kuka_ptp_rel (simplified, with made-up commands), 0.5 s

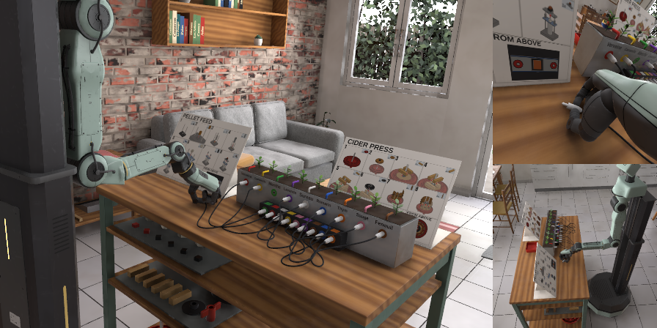R joints 4 -8 102 -20 -60 55, 536 -69 847, 18 15 -97, 65 -76 0, 0, tips 23 42 128, 25 67 130, 8 53 81, -13 49 72. Torso joints 773. Base. Camera -738 -1023 1468, 82 50 -28, 54 -84 5

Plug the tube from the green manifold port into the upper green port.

PTP_REL {A1 0.30, A2 0.02, A3 4.36, A4 0.36, A5 -4.37, A6 -0.94}
GRIP(0.3)
SET_thumb({thumb_x 0.5, thumb_y 1.9, thumb_z -1.4})
SET_index({index_x 0.8, index_y -2.1, index_z -2.1})
SET_middle({middle_x 0.0, middle_y 1.1, middle_z -4.3})
SET_ring({ring_x 0.0, ring_y 1.4, ring_z -3.9})
